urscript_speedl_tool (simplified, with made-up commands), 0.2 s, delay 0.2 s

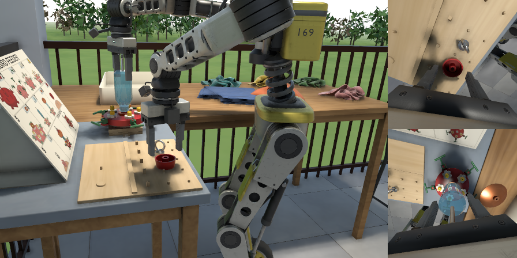R -228 173 1031, 0 100 0, -64 0 77, 70. L -62 305 736, 0 100 0, 86 0 51, 66. Base. Camera 1163, 1 32 95, 100 -3 0

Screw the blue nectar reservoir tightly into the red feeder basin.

right: speedl(in_tool([0.000, 0.000, 0.000, 0.00, 0.00, 0.00]), a=5)
right: rq_move(135)
left: speedl(in_tool([0.000, 0.000, 0.000, 0.00, 0.00, 0.00]), a=5)
left: rq_move(102)
set_base([0.000, 0.000, 0.00])
